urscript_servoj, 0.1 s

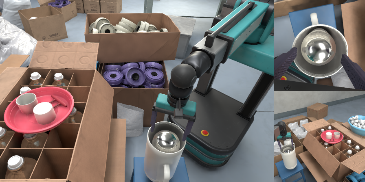R joints -1 83 73 0 -82 155, 641 8 646, 1 0 -100, 43 -90 1, 113. Torso joints 469. Camera 1064 205 1229, -57 -50 -65, -69 72 5
servoj([-0.0141, 1.4439, 0.073, -0.0021, -1.4334, 2.7071])
rq_move(30)
set_torso([0.469])

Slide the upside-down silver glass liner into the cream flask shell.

servoj([-0.0149, 1.5098, 0.072, -0.0038, -1.5079, 2.7078])
rq_move(0)
